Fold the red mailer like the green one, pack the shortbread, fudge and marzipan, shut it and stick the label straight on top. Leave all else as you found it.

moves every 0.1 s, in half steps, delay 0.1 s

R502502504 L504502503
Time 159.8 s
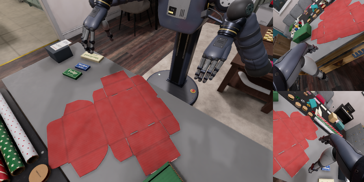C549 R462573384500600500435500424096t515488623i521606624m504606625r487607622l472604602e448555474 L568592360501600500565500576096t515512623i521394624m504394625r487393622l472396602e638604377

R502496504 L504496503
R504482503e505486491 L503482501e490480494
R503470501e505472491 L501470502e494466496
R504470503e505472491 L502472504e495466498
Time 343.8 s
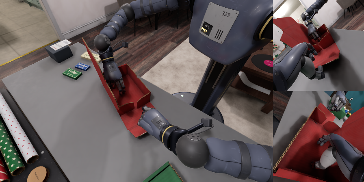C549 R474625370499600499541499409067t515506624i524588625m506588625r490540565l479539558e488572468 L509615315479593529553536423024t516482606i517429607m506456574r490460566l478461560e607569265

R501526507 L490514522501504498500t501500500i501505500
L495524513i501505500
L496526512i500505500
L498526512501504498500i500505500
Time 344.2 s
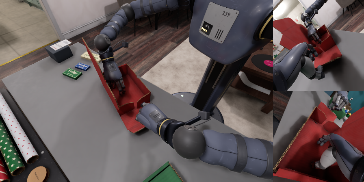C549 R474625370499600499541499409067t515506624i523588625m506588625r490540565l479539558e488572468 L508614317479594528552535422021t516482606i518434607m506456574r490460566l478461560e606569265

L498528512i500505500
L497528514504504497500i501505500
L497528514504504497500i500505500
L496528516503504499500i501505500
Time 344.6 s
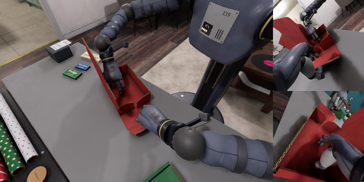C549 R474625370499600499541499409067t515506624i523588625m506588625r490540565l479539558e488572468 L509615316481594528551534421019t516483606i518440608m506456574r490460566l478461560e606569265

L495528518503504499500i501505500
L495526518504504500500i501505500
L494526520508502502500t500499500i500505500
L494524520510502503500t500497499i500501499l501500499
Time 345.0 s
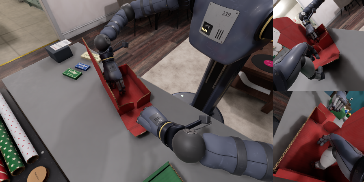C549 R474625370499600499541499409067t515506624i523588625m506588625r490540565l479539558e488572468 L509616315481594528550534421018t516484607i519446608m506456574r490460566l478461560e606570265

L494524520510502503500t500494499i500502498m500500498r500500499l501500498
L493524521508502502500r500500498
L493522521510502503500m500500497r500500498l500500498
L492524523510504503500t500495499i500502499r500499498
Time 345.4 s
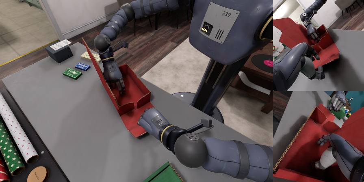C549 R474625370499600499541499409067t515506624i523587625m506588625r490540565l479539558e488572468 L510617315478593531550538422013t516481606i519449606m506456572r490460564l479461558e608572266

L492526523508504502500t501495500i501503500m500500498r500499498l500499498
L490526522508502502500t501496500i501503499
L491526520508502502500t501496501i500504499m500500499r500500498
L491516520504502497500t501497503i500504498m500500499l500500499
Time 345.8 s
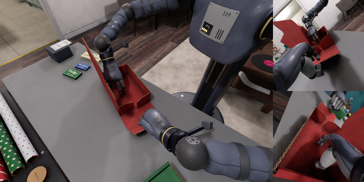C549 R474625370499600499540499409067t514506624i523588625m506588625r490540565l479539558e488572468 L509617315476591535549542423003t516473601i520452605m506456570r490459562l479460556e609573266

L490502522495502493500t501497504m500500498
L489486526487502491500t501498505i501506497l500500499
L488478527482502486500t502497504i502508496r499499499e446468499
R502526505 L486470531477502483500t502496501i502508495m500500499l500500499
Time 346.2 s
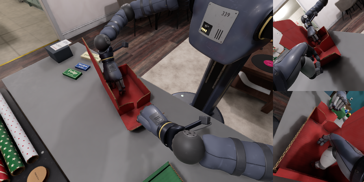C549 R474625370499600499540499409067t515507624i524589625m506589625r490540565l479539558e488572468 L508613319481594529550535421000t516468603i520455605m506456568r490459561l479460555e603568265

L483462532474500484500t502495499i501502498r500499499
L480462533474498484500t501494498r500500499
L480468533476500485500t501494497i501504496m500500499r500500499l501500499
L487484520485500490500t501494497r500500499
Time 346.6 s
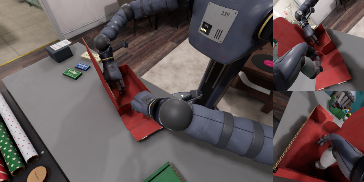C549 R474625370499600499541499409067t515507624i524588625m506589625r490540565l479539558e488572468 L505606325493599511553513416000t517464605i520454606m506456567r490458560l478460554e591558266

L496498507t501493496i501506495m500500499r500499499l500499499
L500504500500500500500i502507495m500499499r500499499
R500502500500500500500 L500504500500500500500t501496498i501504497m500500497r500499497l500499498
Lt501501500i500500499m500500497
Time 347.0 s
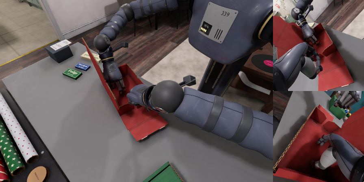C549 R474625370499600499541499409067t515506624i524588625m506588625r490540565l479539558e488572468 L504604326496600507553508416000t517464605i520453606m507456566r490458559l478459553e589557266

Rl500500501 Lt501504501i500497501m500500497l500499498
L504500502t500504501m500499500r500500501l501500500
Li500499501m500500503r500501502l501501502
R504504502t500499500m500501500r500500501 L501502503t500498499i500502499m500500504r500501503l501501503
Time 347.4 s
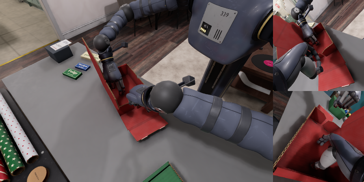C549 R474625370499600499541499409071t515504624i524590625m506589625r490540565l479539559e488572468 L504604326496600507553508416000t518467605i520451607m507455564r490458557l478458552e589557266

R504514505503500499500m500502500 L493494517491500495500t501491496i501508495l500501502
R504524509 L485482533480500487500t502485493i503512491m499500500r499500500l500500501
R503528511 L483480536478500486500t501488494m500500497r500499498l500499498
R503528511m501503501 L484488530482500491500t501494497i501506496r500499497
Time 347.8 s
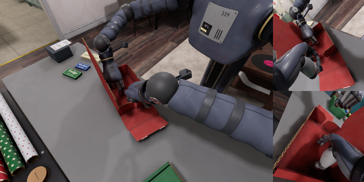C549 R474625370499600499541499409072t514504624i524591625m506590625r490540566l479539559e488572468 L502601330502600497553497415000t518464604i520453605m506456566r490458559l478459554e580552270

R504528509504500497500 L491498518489500494500t500499499i500502499m500500497
Rt501498501 L496500507t500504501i500497501m500500497r500499498l500499498
L499502502t500505501m500499499l500500499
Lt500504501m500500502r500500501l500501501
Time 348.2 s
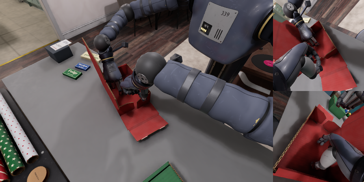C549 R474625370499600499540500408072t514504624i524591625m506590625r490540566l479539559e488572468 L501600333506599491553489416000t518466605i520452606m506456562r490457556l478458551e576550272

Rt502497500 Lt501496499i501503498m500500504r500501503l501501503
Rm501503502 Lt501489495i502510494
L508508486511500506500t500501501i499498502m500501507r500502506l501501505
Rt502496500i500499501 L517514468522500514500t499498502i499495503m500501509r500502507l500502506
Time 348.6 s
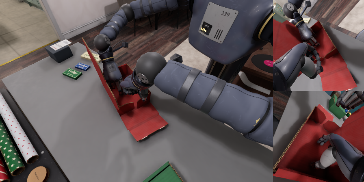C549 R474625370499600499540500408071t514504625i524591625m506590625r490540566l479539559e488572468 L500600333505600492553491416000t518464604i520453605m506456566r490458559l479459554e578552270

Ri500499500 L516514470518500512500
Rt503495500 L507508488509500505500
Ri500501500 Lt500497500
Ri500501500 Lt500496500
